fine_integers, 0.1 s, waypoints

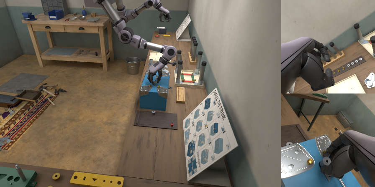R 432 -353 976, 0 0 -100, -89 -45 0, 19, tips 14 27 125, 22 63 126, 5 60 125, -12 43 56, -28 41 51. L 461 360 1203, 5 0 -100, -100 -8 -5, 7, tips 15 -31 108, 22 -62 109, 5 -43 74, -11 -40 66, -27 -38 59. Base. Camera 493 -1488 1623, -12 83 -55, 99 14 0
43246,-35309,97596,26713,-16532,-85,1949,1401,2712,12481,2183,6283,12633,500,6039,12506,-1179,4301,5558,-2783,4057,5085,46061,35960,120288,-22840,21024,-557,719,1515,-3063,10814,2229,-6243,10939,500,-4320,7399,-1133,-4027,6583,-2711,-3794,5945,0,0,0

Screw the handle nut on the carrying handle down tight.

43326,-35435,97760,26734,-16531,-100,1963,1504,2720,12475,2178,6332,12629,500,6089,12491,-1169,4305,5550,-2741,3975,5079,46073,35938,120284,-22840,21025,-560,736,1532,-3126,10807,2249,-6260,10944,500,-4351,7263,-1145,-4025,6529,-2717,-3792,5953,-3,20,2
